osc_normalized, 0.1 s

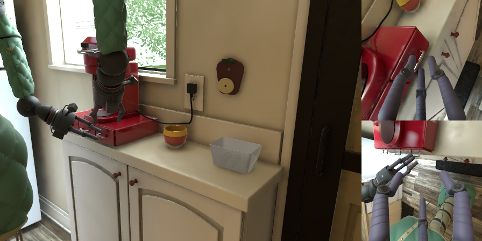R 454 -45 154, 31 59 -74, 60 -73 -33, 74. L 500 88 46, 67 -57 -47, -69 -71 -12, 27. Camera -91 -790 381, 75 60 -26, 63 -78 1

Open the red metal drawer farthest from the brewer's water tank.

[0.000, 0.000, 0.000, 0.000, 0.000, 0.000, -0.45, 0.009, -0.012, -0.006, 0.000, 0.000, 0.000, 0.47]
